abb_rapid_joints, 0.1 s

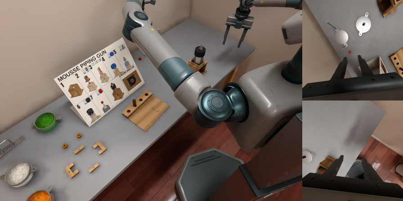R joints 102 41 -95 109 -81 89 107, 573 -195 177, 0 0 -100, -64 -77 0, 74. L joints 106 23 -115 46 114 -87 117, 795 300 195, -1 0 -100, -99 -14 1, 44. Torso joints 691. Base. Camera -221 516 888, 59 -15 -79, -29 -96 -3
T_ROB_R: MoveAbsJ [102.2,40.6,-95.5,108.6,-80.6,89.4,107.5], vmax, fine, tool0;
T_ROB_R: g_MoveTo 73.9;
T_ROB_L: MoveAbsJ [105.8,23.3,-115.5,46.3,113.9,-87.2,117.3], vmax, fine, tool0;
T_ROB_L: g_MoveTo 43.6;
Set_torso [691.2];
Set_base [0.0,0.0,0.0];

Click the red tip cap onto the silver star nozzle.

T_ROB_L: MoveAbsJ [103.4,21.5,-116.3,40.2,114.2,-86.5,125.1], vmax, fine, tool0;
Set_base [-0.2,0.1,0.0];
